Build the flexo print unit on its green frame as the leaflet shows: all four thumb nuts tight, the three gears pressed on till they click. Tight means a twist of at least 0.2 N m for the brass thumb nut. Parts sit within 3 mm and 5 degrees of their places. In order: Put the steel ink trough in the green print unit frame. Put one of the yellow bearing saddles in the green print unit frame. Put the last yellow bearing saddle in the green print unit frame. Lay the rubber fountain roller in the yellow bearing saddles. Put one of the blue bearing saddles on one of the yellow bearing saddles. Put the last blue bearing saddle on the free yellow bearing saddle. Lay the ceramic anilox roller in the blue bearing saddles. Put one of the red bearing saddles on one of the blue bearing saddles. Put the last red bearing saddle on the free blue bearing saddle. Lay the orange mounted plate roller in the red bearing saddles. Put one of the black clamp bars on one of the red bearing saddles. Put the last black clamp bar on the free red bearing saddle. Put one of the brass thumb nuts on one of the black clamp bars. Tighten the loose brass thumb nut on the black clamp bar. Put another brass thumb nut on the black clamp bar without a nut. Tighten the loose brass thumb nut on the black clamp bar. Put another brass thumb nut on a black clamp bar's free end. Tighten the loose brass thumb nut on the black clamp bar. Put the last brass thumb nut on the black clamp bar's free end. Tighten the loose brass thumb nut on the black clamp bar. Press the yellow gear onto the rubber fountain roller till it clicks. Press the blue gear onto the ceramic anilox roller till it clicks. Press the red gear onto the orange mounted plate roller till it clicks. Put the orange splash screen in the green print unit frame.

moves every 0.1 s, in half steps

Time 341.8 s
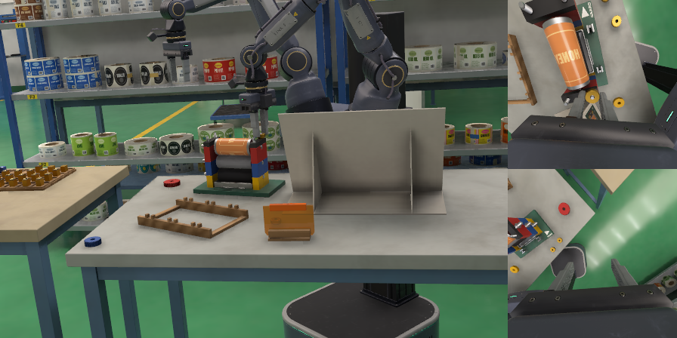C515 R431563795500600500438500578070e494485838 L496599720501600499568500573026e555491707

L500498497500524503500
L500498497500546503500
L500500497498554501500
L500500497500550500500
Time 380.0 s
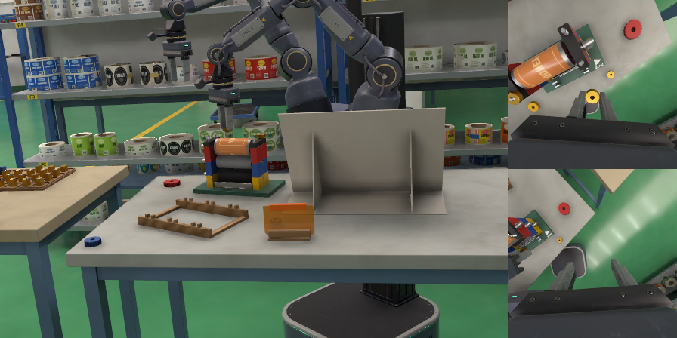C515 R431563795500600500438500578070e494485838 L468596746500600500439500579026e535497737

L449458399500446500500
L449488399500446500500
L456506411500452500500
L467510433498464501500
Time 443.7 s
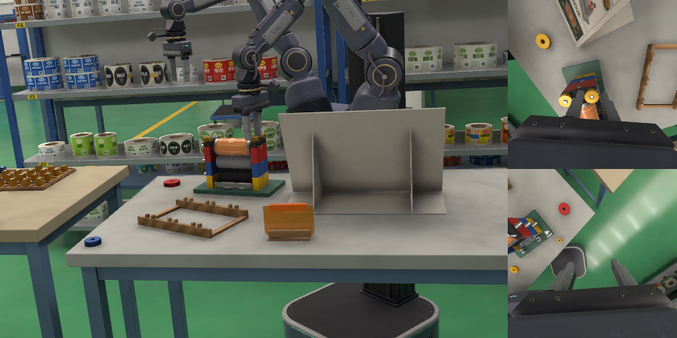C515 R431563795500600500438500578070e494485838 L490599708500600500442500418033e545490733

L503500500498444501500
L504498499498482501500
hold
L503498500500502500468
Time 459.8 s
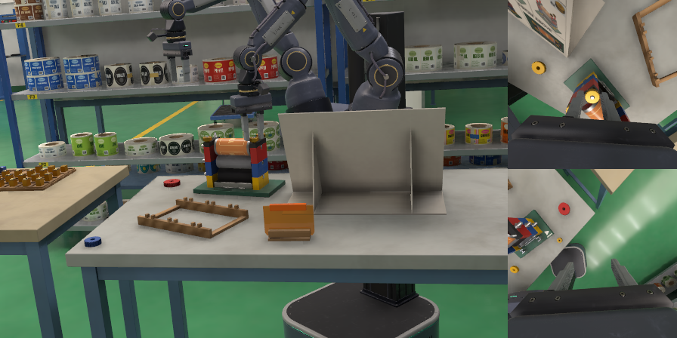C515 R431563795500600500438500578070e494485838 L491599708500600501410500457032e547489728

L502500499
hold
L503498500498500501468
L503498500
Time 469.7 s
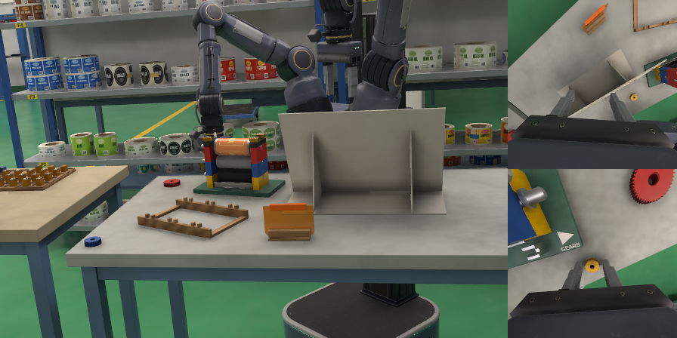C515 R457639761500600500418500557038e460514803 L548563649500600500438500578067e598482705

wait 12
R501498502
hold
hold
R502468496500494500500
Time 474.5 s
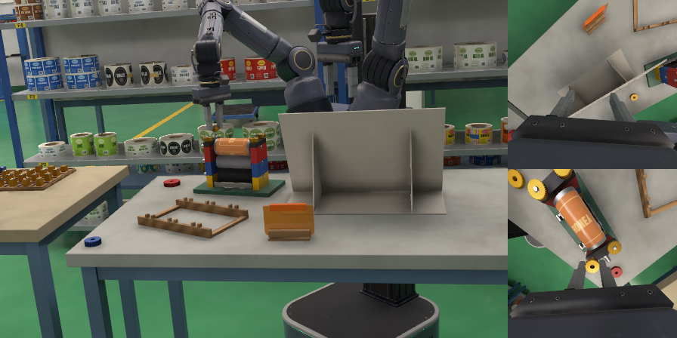C515 R461595735500600500420500440026e465506807 L548563649500600500438500578067e598482705

R501510502
R501510502
R500510503
R500510503
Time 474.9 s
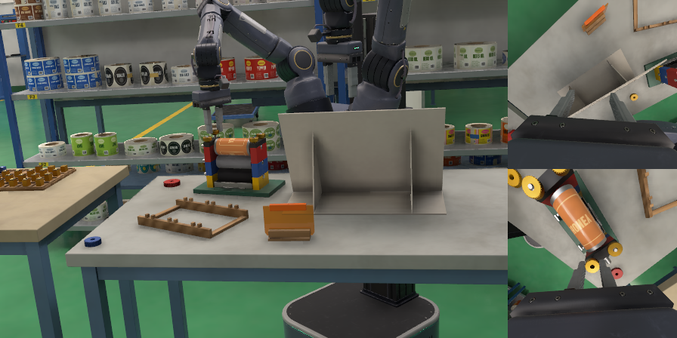C515 R461597735500600500420500440026e464507806 L548563649500600500438500578067e598482705

R501506502
hold
hold
R500500503500510500500
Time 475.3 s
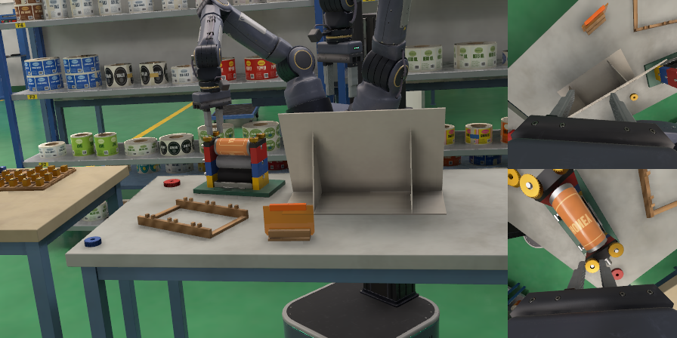C515 R461598735500600500420500440026e464507806 L548563649500600500438500578067e598482705

R500500503500544500500
R500502503500578500500
R500500503500592500500
R500502503500594500500
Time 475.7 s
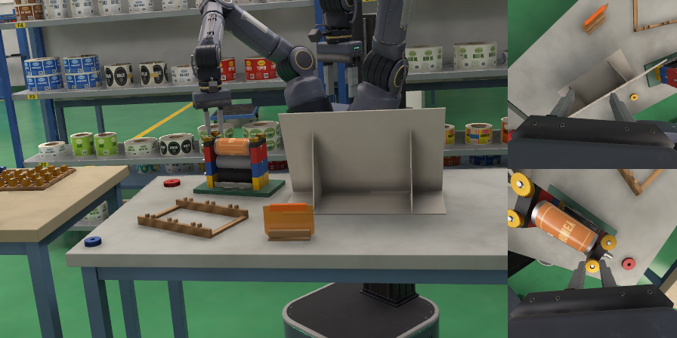C515 R461598735500600500401500483026e467504805 L548563649500600500438500578067e598482705

R501502502500596500500
R501502502500596500500
R501500502500592500500
R501502502500594500500
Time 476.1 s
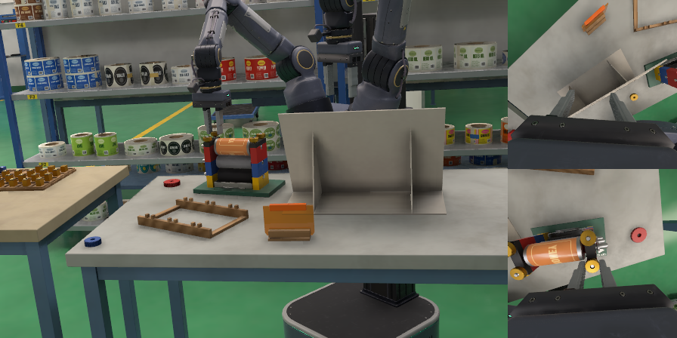C515 R461598735500600500414500551026e472500802 L548563649500600500438500578067e598482705

R501502502500594500500
R501502502500596500500
R501502502500594500500
R501502502500594500500
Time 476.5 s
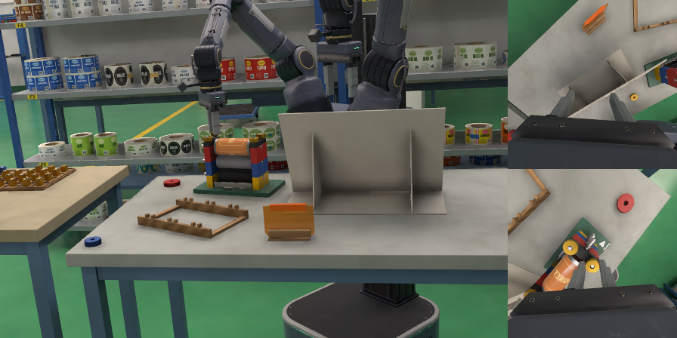C515 R461598735500600500468500595026e476497799 L548563649500600500438500578067e598482705

R501502502500594500500
R501502502500594500500
R501502502500596500500
R501502502500594500500
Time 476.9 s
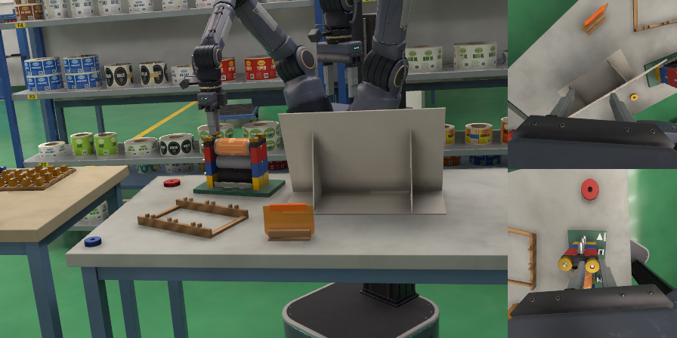C515 R461598735500600500538500593026e481494795 L548563649500600500438500578067e598482705

R501502502500592500500
R500502500500594500500
R500502500500596500500
R500502500500594503500
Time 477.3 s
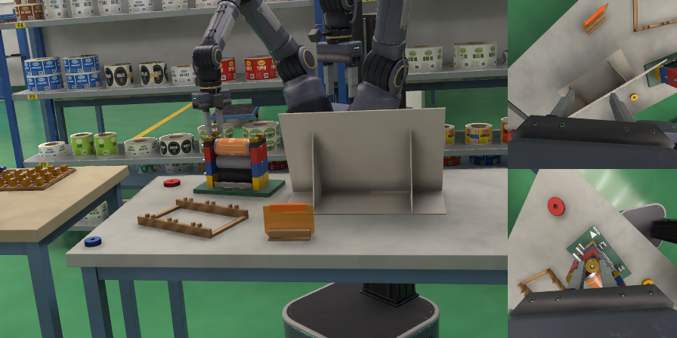C515 R461598735501600500589500546026e486492792 L548563649500600500438500578067e598482705

R500502500500576503500
R500502500500540500500
R500502500500510500500
hold
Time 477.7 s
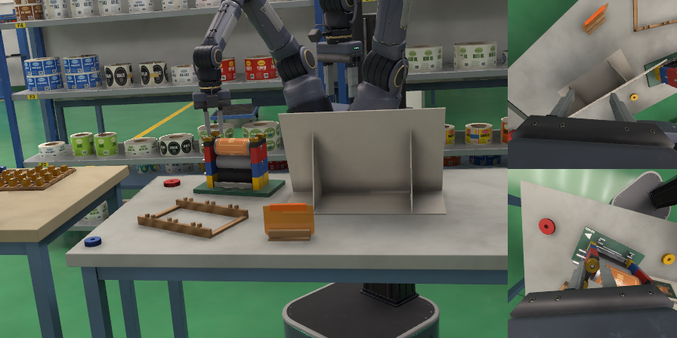C515 R461598735500600500599500513026e489491789 L548563649500600500438500578067e598482705

hold
R501498502500500500500
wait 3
R501498502500498500515
R501498502500500500506
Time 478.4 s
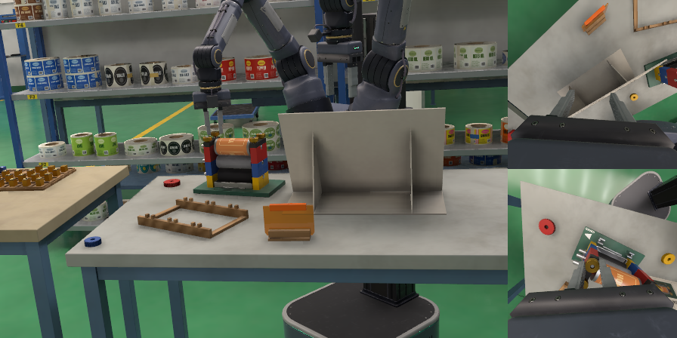C515 R461598735500600501599500513027e489491789 L548563649500600500438500578067e598482705

hold
hold
hold
hold
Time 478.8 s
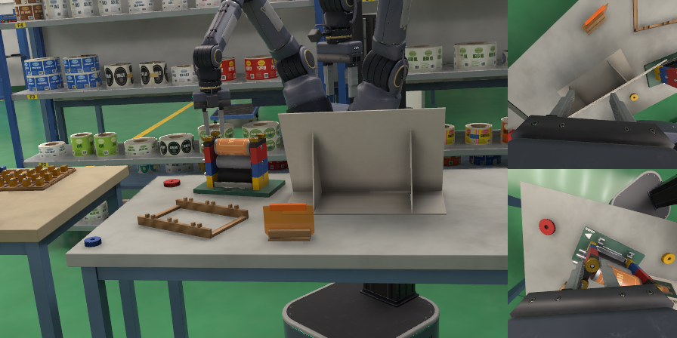C515 R461598735500600501599500513032e489491789 L548563649500600500438500578067e598482705

R500500503498486501500
R501502502498446501500
R501502502500410500500
R500500503500396500500
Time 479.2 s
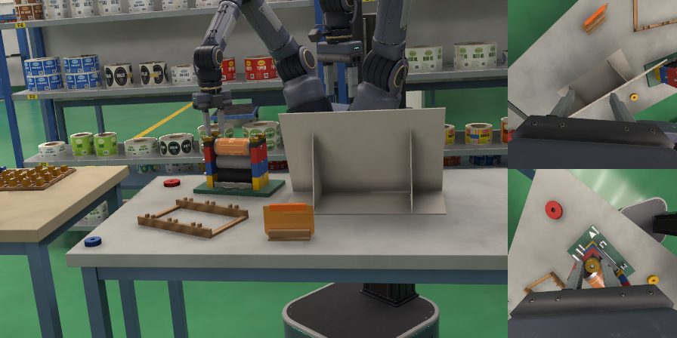C515 R461599735500600500583500555032e487492791 L548563649500600500438500578067e598482705

R498500501499392498500
R501498502499394498500
R501498502500394500500
R501498502500396500500e471516518
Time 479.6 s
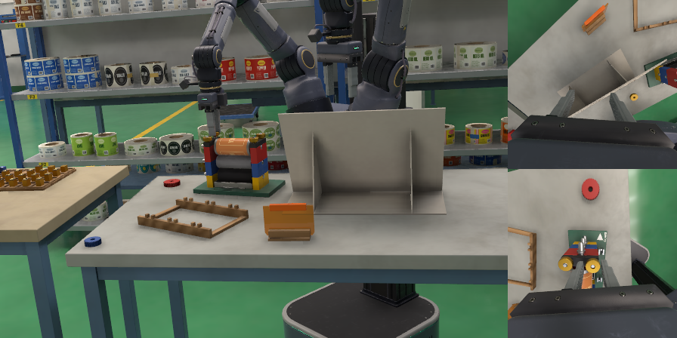C515 R461599735500600500519500598032e482494795 L548563649500600500438500578067e598482705

R501500502500394500500
R500500503500394500500
R502500503500394500500
R501498502500396500500
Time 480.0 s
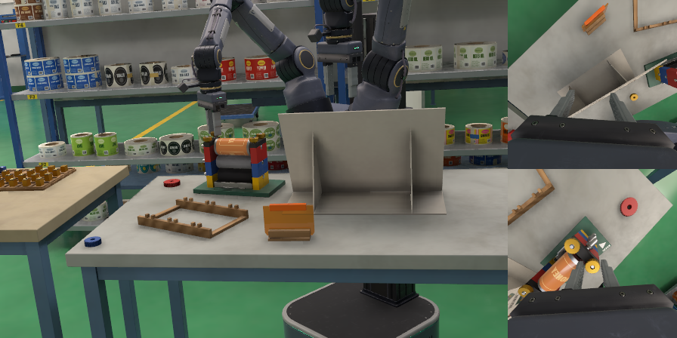C515 R461599735500600500443500582032e476497799 L548563649500600500438500578067e598482705

R501498502500396500500
R501500502500394500500e472520515
R501500502500392500500
R500500503500396500500
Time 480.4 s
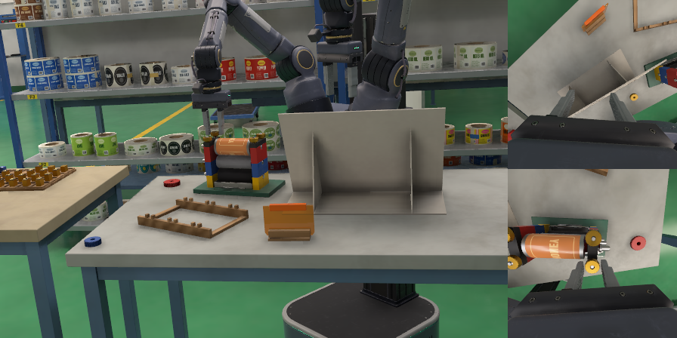C515 R461599735500600500402500518032e471501802 L548563649500600500438500578067e598482705

R501498502500394500500
R502498503500394500500
R501500502500396500500
R501500502500392500500
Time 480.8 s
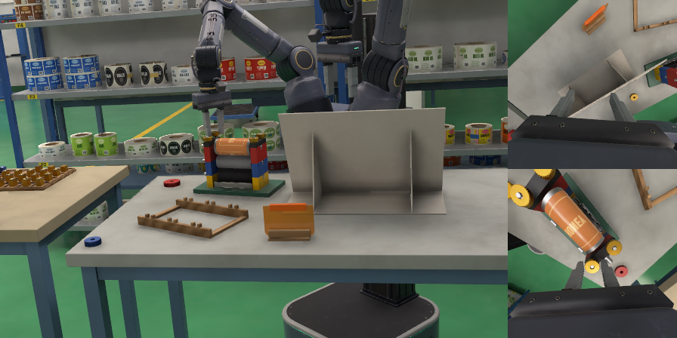C515 R461599735500600501418500442032e467504804 L548563649500600500438500578067e598482705

R501498502500394500500e477526512
R501498502500394500500
R500500503500396500500
R501500502500394500500
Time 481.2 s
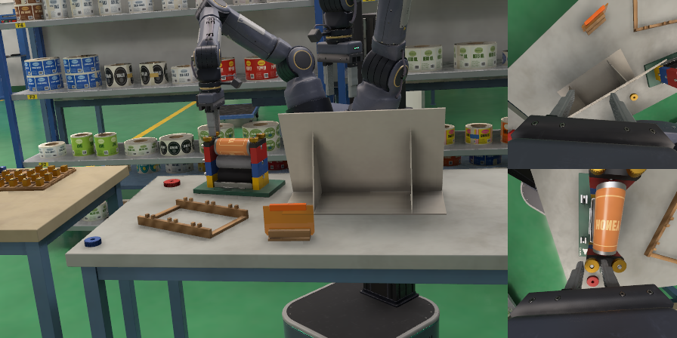C515 R461599735500600501483501401032e463509807 L548563649500600500438500578067e598482705

R501498502500394500500
R501498502500392500500e480528510
R501500502500394500500
R501500502500396500500
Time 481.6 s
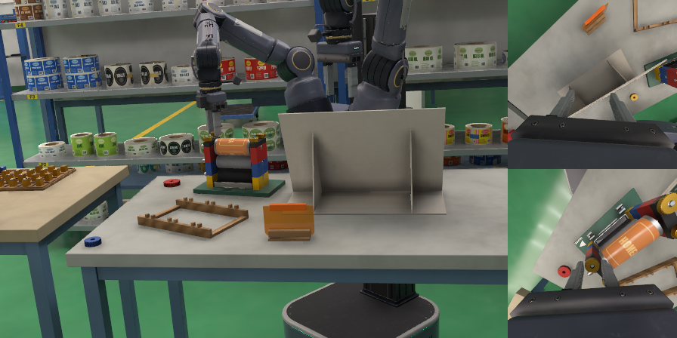C515 R461599735500600500559501419032e459514809 L548563649500600500438500578067e598482705

R501498502499408498500
R501498502500446500500
hold
hold
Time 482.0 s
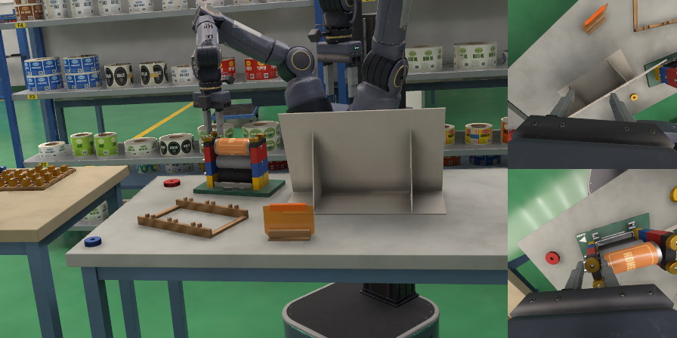C515 R461599735499600500582501443032e458517809 L548563649500600500438500578067e598482705

R501500502500502500468
hold
hold
hold
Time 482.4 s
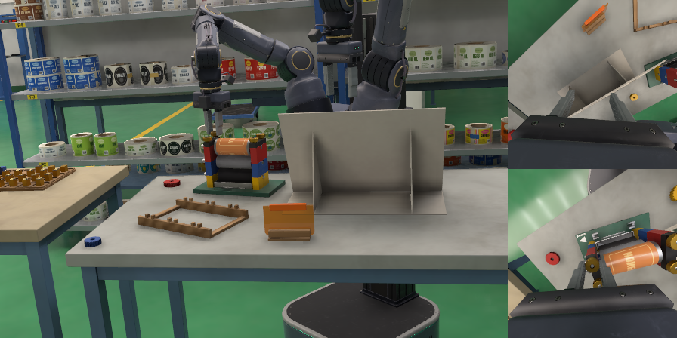C515 R461599735499600501582501443026e458517809 L548563649500600500438500578067e598482705

R501498502500514500500
R501498502500554500500e503494498
R501498502498592501500
R501498502498608501500
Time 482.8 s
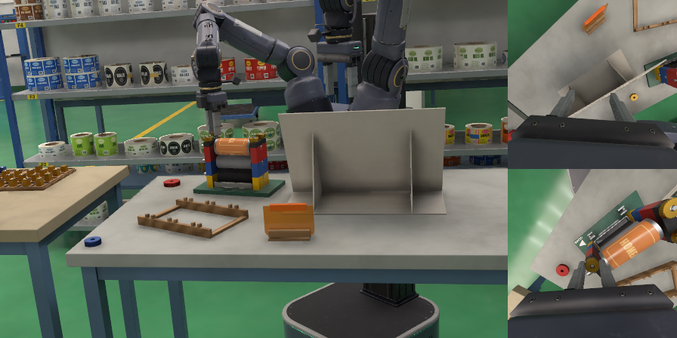C515 R460599735499600500546501411026e459515809 L548563649500600500438500578067e598482705

R501498502500610500500
R501498502500610500500
R503498500500612500500e516482491
R503498500500612500500
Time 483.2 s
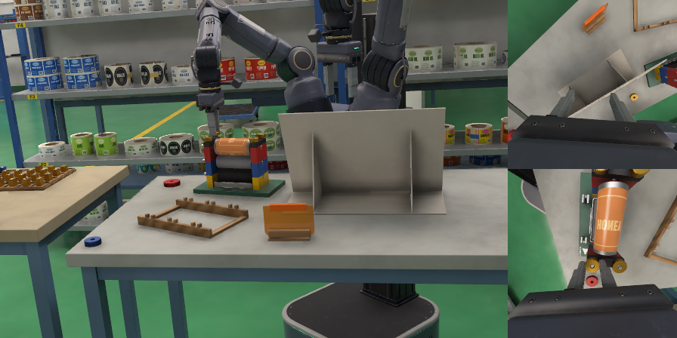C515 R460599735500600501466501406026e463509807 L548563649500600500438500578067e598482705

R503498500500612500500
R503498500500610500500
R502498499500610500500
R502498499500612500500e518482487
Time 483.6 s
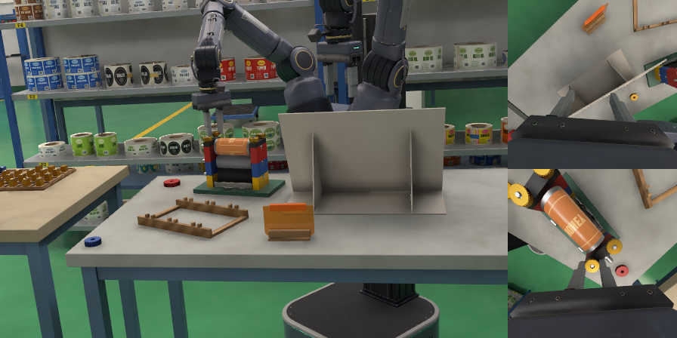C515 R461599735501600501408501461026e467505804 L548563649500600500438500578067e598483705

R502498499498612501500
R500498500498612501500
R500498500500610500500
R500498500500612500500
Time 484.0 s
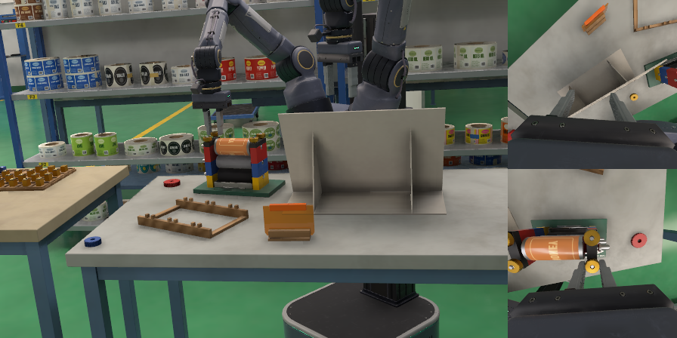C515 R461599735501600500409500542026e472500801 L548563649500600500438500578067e598482705

R500498500500610500500e518486487
R500498500500610500500
R500498500500612500500
R500498500498610501500
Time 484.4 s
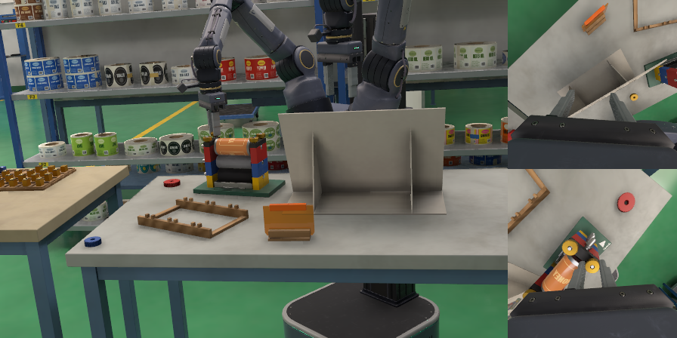C515 R461599735501600500469500595026e477497798 L548563649500600500438500578067e598482705

R500498500500610503500
R500498500501610502500e520488483
R500498500500612500500
R500498500498610501500
